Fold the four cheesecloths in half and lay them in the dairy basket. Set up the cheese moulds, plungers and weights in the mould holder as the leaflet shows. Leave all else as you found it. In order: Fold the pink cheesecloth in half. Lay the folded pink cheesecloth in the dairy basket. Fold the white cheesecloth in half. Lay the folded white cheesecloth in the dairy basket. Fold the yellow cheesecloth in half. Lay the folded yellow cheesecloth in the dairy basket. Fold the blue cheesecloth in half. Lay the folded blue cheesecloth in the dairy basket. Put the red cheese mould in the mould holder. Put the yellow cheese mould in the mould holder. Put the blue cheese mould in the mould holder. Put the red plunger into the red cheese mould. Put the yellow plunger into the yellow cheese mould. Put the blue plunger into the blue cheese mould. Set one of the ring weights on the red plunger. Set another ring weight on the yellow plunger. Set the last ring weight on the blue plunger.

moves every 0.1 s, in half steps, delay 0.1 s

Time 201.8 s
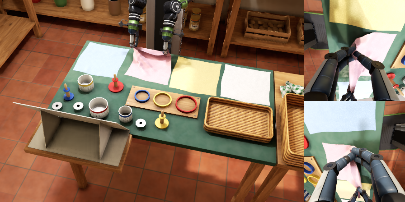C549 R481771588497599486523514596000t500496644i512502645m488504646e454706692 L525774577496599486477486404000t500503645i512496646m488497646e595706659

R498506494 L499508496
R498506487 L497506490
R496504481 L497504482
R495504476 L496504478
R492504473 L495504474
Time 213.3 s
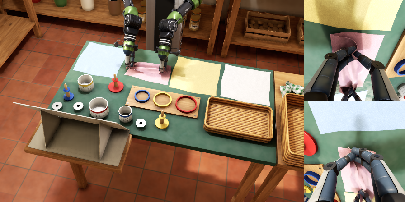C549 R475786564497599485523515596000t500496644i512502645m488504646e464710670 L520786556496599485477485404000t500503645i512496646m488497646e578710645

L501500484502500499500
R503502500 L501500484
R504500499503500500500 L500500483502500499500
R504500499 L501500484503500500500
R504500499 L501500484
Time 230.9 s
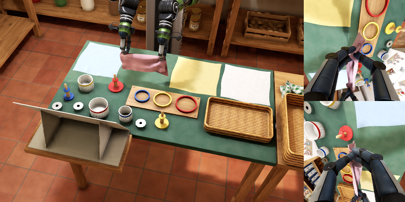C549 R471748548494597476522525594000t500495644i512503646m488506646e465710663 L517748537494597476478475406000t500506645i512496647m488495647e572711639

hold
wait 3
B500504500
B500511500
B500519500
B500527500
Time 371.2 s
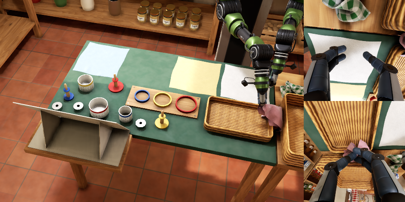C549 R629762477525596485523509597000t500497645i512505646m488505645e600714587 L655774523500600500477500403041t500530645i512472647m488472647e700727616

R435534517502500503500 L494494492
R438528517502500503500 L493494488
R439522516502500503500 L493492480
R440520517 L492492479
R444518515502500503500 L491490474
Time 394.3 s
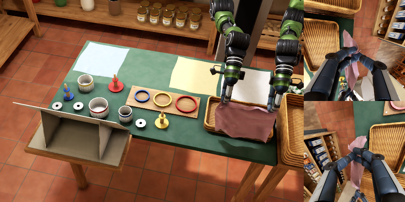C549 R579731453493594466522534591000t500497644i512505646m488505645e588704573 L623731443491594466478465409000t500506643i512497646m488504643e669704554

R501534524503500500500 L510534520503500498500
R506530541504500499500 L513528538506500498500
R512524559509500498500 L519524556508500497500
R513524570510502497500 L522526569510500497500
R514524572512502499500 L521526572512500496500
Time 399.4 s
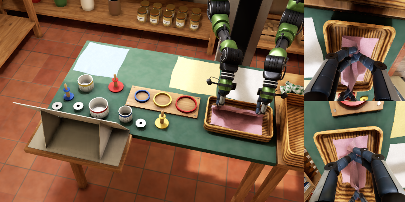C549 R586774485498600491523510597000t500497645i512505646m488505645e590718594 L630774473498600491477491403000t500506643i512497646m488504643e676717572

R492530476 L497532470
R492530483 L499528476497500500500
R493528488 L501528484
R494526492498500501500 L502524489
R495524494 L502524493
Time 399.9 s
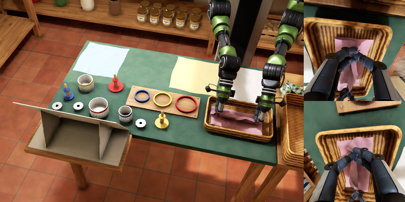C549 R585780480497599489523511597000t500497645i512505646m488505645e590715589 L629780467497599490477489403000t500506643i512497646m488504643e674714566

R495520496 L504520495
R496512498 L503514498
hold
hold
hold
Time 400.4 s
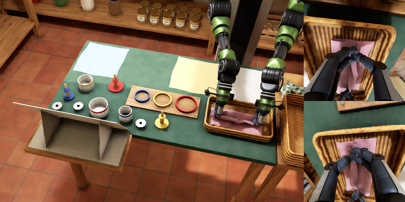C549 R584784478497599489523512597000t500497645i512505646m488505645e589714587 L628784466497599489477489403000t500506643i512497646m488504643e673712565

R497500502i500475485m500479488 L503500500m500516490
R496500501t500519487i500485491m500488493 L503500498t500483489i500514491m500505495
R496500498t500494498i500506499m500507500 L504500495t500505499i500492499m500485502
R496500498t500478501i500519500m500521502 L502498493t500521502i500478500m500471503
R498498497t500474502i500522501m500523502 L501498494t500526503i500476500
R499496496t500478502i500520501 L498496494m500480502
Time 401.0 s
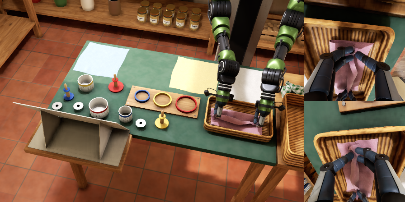C549 R584784478497599489523512597004t500490643i512510645m488512645e589714586 L629785465498599489477489403003t500511643i512489645m488492644e673712564

R499496496t500490500i500510500m500507500 L498496497t500508501i500491501
R499496496t500498500 L499496496i500498500
R499498496 L499496496
R498498494 L499498496i500501500
R498498494 L499498496
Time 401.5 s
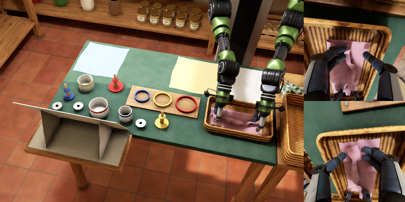C549 R583784476497599489523512597040t500471645i512528646m488528646e589713585 L628784463498599489477489403041t500530646i512472646m488472646e672711562

R499498496i500499500 L499498496
R500498497
hold
hold
hold
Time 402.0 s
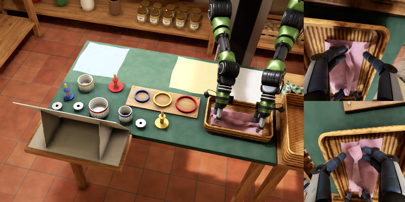C549 R583784475497599489523512597040t500471646i512528646m488528646e589712583 L628784462498599489477489403041t500530646i512472646m488472646e672710561

hold
hold
hold
hold
hold
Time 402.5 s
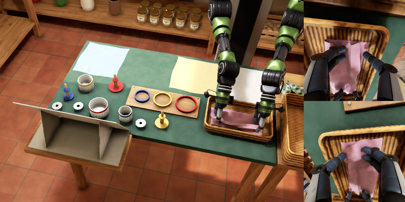C549 R583784475497599489523512597040t500471646i512528646m488528646e589712583 L628784462498599489477489403041t500530646i512472646m488472646e672710561

hold
R499494498 L499494498
R499492496499500498500 L496490495
R498486491 L496486491
R500482493 L496482491
R500476493 L497476492498498501500
R500470497 L498470497
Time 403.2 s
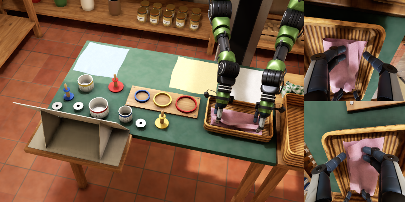C549 R583783474497599488523512597040t500471646i512528646m488528646e589711582 L627783461498599489477489403041t500530646i512472646m488472646e671709560

R502462499 L498462501
R502456503 L501456504500500500500
R503448510502500499500 L502448509502500499500
R504442515 L504442515
R505444524504500499500 L506444525504500499500
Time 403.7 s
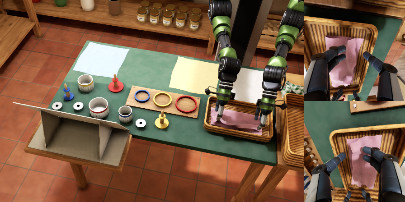C549 R583776473497599488523512597040t500471646i512528646m488528646e589712583 L627776460497599488477488403041t500530646i512472646m488472646e672710561

R508452534504500499500 L508452537504500499500
R513464553506500498500 L513464558506500498500
R517472565506500498500 L517470572506500498500
R518480577506500498500 L521480587506500498500
R518484577 L521484587506500498500
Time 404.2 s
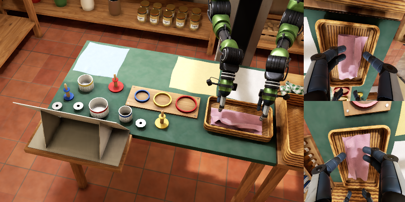C549 R585767480499600491523509597040t500471646i512528646m488528646e589715589 L629767468498600491477491403041t500530646i512472646m488472646e674714567

R513490558504500499500 L517492565
L509494538
R504498512 L504498515
hold
hold
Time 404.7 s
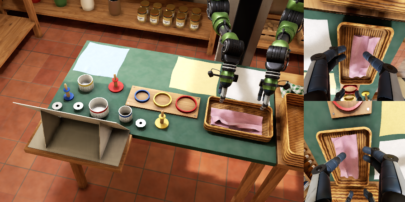C549 R587765490499600493523507597040t500471646i512528646m488528646e590719597 L632765480499600493477493403041t500530646i512472646m488472646e678719576

hold
hold
hold
L501498504
hold
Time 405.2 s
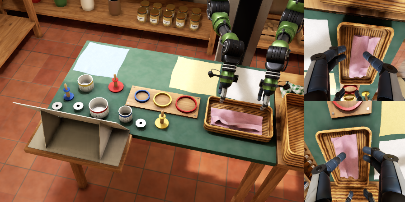C549 R587765490499600494523506597040t500471646i512528646m488528646e590719597 L632765479499600494477494403041t500530646i512472646m488472646e678719576

hold
L501502492t500496500i500504500m500504500
L498506481503500500500t500495500i500505500
L496512468t500495500m500504500
L494516459503502500500t500495500i500505500m500504500
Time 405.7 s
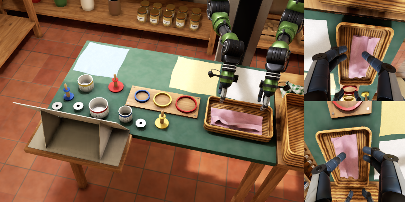C549 R587765490499600494523506597040t500471646i512528646m488528646e590719597 L632766479499600494477494403035t500527646i512475646m488474646e677719575

L495522456503502500500t500499500i500501500m500500501
L493526455t500492498i500506499m500506499
L494530459503500500500t500499500i500501500m500503500
L495534466t500493498i500505499m500505499
L496536475t500502501i500499501m500500501
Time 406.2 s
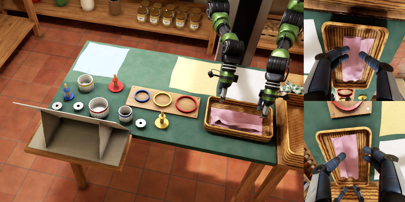C549 R587765490499600494523506597040t500471646i512528646m488528646e590719597 L630771469499600497477497403023t500520645i512480646m488480646e674714567

L497538482500500500500
L499540488
L500540493i500499500
L500542497
L500542500
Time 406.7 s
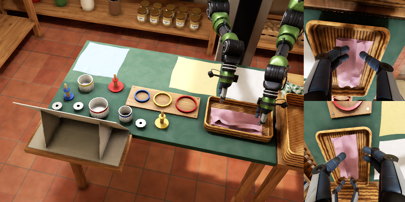C549 R587765490499600494523506597040t500471646i512528646m488528646e590719597 L629779466499600498477498403025t500521646i512480647m488479647e672710561

L500538500
L501532502
L501520502
hold
hold
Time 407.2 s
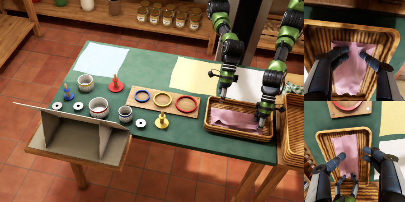C549 R587765490499600494523506597040t500471646i512528646m488528646e590719597 L629786465499600498477497403025t500521646i512480647m488479647e671709560

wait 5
L500500500
hold
hold
hold
hold
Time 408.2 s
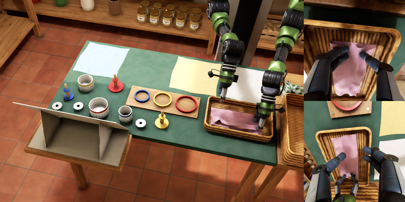C549 R587765490499600494523506597040t500471646i512528646m488528646e590719597 L629786465499600497477497403025t500521646i512480647m488479647e671709559

Lt500495500i500505500m500506500
hold
L500496500t500495500i500505500m500506500
Lt500495500i500505500m500506499
L499498498t500495500i500505500m500506500
Lt500495500i500505500m500506500
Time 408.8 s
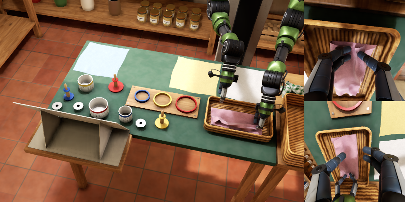C549 R587765490499600494523506597040t500471646i512528646m488528646e590719597 L629786465499600497477497403013t500516646i512485647m488486647e671708559

L500498500t500495500i500505500m500505500
L500498500t500495500i500505500m500506500
L502496499t500495500i500505500m500506500
Lt500494500i500506500m500506500
L502498499t500494499i500506499m500506499
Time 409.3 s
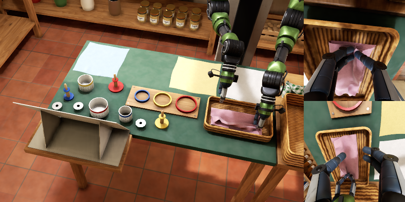C549 R587765490499600494523506597040t500471646i512528646m488528646e590719597 L629786464499600497477497403000t500508646i512492647m488494647e671708558

L500498500t500493499i500507499
Lt500491496i500507497m500509496
Lt500478487i500516491m500519490
Lt500468478i500525485m500529483
Lt500466476i500527484m500531482
Lt500468477m500530482
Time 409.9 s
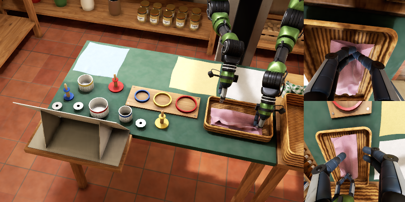C549 R587765490499600494523506597040t500471646i512528646m488528646e590719597 L629786464499600497477497403000t500504645i512497646m488496648e671707558

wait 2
L502488503
L501478502
L501466502497500500500
L500462500496500501500
L499462498
L499466496496500501500
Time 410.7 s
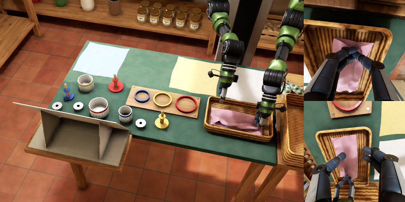C549 R587765490499600494523506597040t500471646i512528646m488528646e590719597 L629782464499600496477496403000t500504645i512497646m488497647e671709559

L498474491496500501500
L498482487496500501500
L494488479494500502500
L494492475494500502500
L494494472
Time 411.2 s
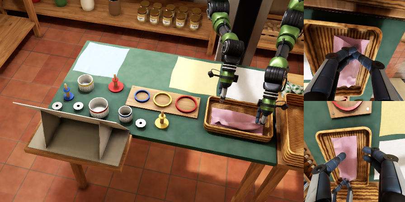C549 R587765490499600494523506597040t500471646i512528646m488528646e590719597 L629778461498600493477493403000t500504645i512497646m488497647e671709559

L494494472496500501500
L496496481
hold
hold
L501498502
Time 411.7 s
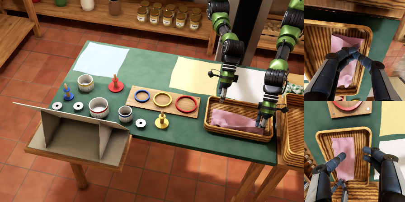C549 R587765490499600494523506597040t500471646i512528646m488528646e590719597 L627777456498600491477491403000t500504645i512497646m488497647e670705555

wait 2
L501504502
L500508500
L502514499497500500500
L502518499
L501518502
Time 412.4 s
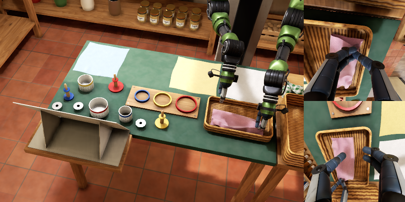C549 R587765490499600494523506597040t500471646i512528646m488528646e590719597 L627778456498600491477490403000t500504645i512497646m488497647e670705555

L501518504
L503514510500500500500
L506514518
L506510525503500500500
L508508531
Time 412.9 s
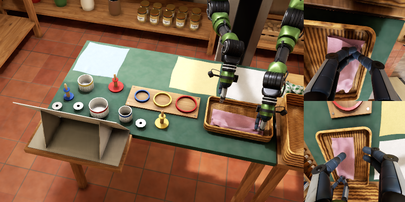C549 R587765490499600494523506597040t500471646i512528646m488528646e590719597 L628782457498599490477490403000t500504645i512497646m488497647e670705555

L508506534
L507504530502500499500
L507502522
L504500512
hold
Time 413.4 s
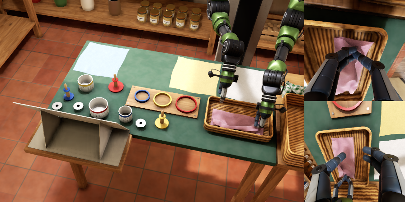C549 R587765490499600494523506597040t500471646i512528646m488528646e590719597 L629784462498600491477491403000t500504645i512497646m488497647e672709560

hold
hold
L500492497498502501500
L501488492497502502500
L500486487492500503500
L501488484490500503500
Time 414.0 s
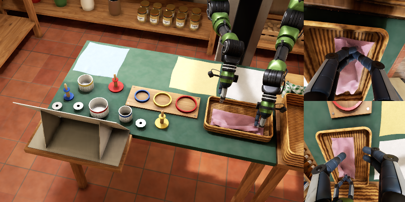C549 R587765490499600494523506597040t500471646i512528646m488528646e590719597 L629783462498600491476491403000t500504645i512497646m488497647e672709560

L498494484490500503500
L498500484490500503500
L496504485
L497508490494500502500
L498506494496500501500
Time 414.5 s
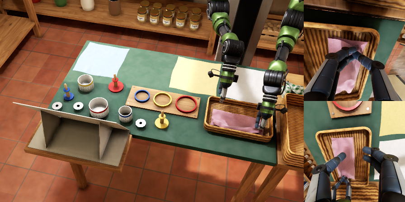C549 R587765490499600494523506597040t500471646i512528646m488528646e590719597 L629783458496599485477484404000t500504645i512497646m488497647e672709560

hold
hold
hold
hold
L501498504t500472481i500522487m500525485
L502498506t500488492i500507495m500509493
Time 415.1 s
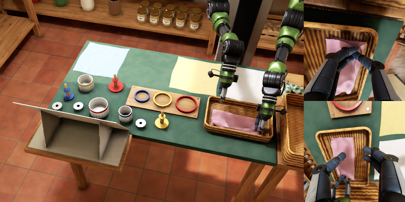C549 R587765490499600494523506597040t500471646i512528646m488528646e590719597 L628784457496598483477482404000t500504645i512497646m488497648e672709559

L503496508t500509499i500490499m500491498
L504496509t500516500i500484500m500485499
L503496510t500518502i500483501m500484500
L502496509t500512502i500489502m500489501
L502496509t500504501i500496501m500496501
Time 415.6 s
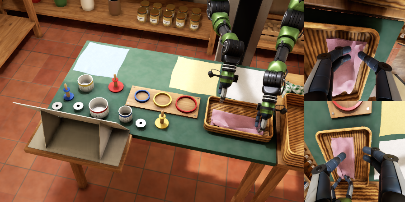C549 R587765490499600494523506597040t500471646i512528646m488528646e590719597 L629783458496598483477482404020t500519645i512482646m488482646e672710560

L502496509
L502496506t500499500i500501500m500501500
hold
hold
hold
L502486503
